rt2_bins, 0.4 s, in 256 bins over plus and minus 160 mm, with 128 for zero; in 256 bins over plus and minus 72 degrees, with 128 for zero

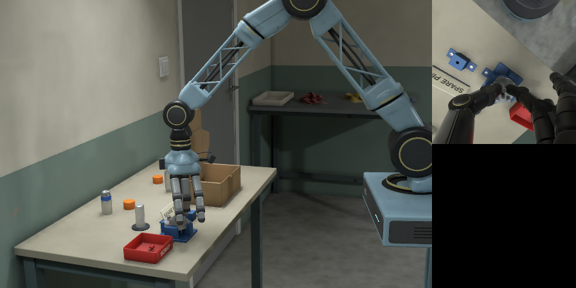R 700 0 85, -2 5 -100, -37 93 6, 5, tips 0 -15 175, 30 96 176, 0 13 177, -30 95 176. Camera 410 1444 641, 13 -96 -24, -99 -12 -3

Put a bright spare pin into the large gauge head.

0 128 128 119 128 128 128 255 128 127 128 128 128 128 128 130 129 128 128 128
